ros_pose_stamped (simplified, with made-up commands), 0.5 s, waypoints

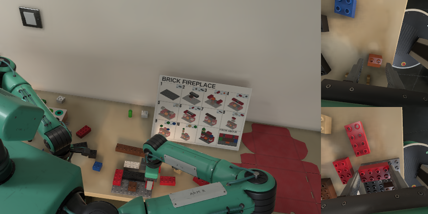R 437 -249 36, 0 1 -100, -96 -29 0, 62. L 317 63 35, 0 0 -100, -97 -23 0, 50. Base. Camera -157 -418 1012, 70 20 -68, 37 -92 11
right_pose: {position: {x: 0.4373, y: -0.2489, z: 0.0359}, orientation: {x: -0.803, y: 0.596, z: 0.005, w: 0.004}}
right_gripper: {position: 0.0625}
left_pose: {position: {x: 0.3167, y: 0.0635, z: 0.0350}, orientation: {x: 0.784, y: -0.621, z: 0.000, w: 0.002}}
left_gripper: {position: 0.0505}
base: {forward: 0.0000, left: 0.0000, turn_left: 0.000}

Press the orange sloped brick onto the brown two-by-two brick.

right_pose: {position: {x: 0.4365, y: -0.2479, z: 0.0264}, orientation: {x: -0.803, y: 0.596, z: 0.005, w: 0.004}}
right_gripper: {position: 0.0527}
left_pose: {position: {x: 0.3161, y: 0.0636, z: 0.0185}, orientation: {x: 0.784, y: -0.621, z: 0.001, w: 0.002}}
base: {forward: 0.0002, left: 0.0001, turn_left: 0.000}
